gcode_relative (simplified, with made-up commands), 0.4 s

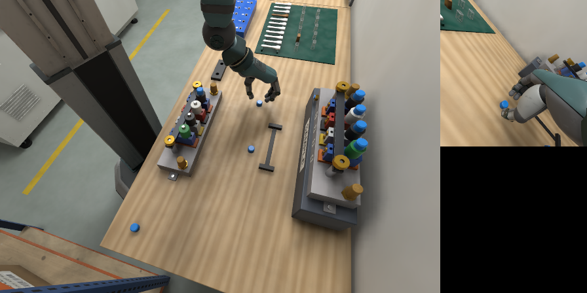R 437 290 40, 0 -1 -100, 81 59 0, 32, tips 15 23 125, 21 70 125, 5 71 125. Base. Camera 679 -115 524, -37 34 -86, 73 68 -5

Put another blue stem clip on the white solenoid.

G91 G1 X1.2 Y2.2 Z-3.3 A0.2 B0.5 C0.0 S32.4
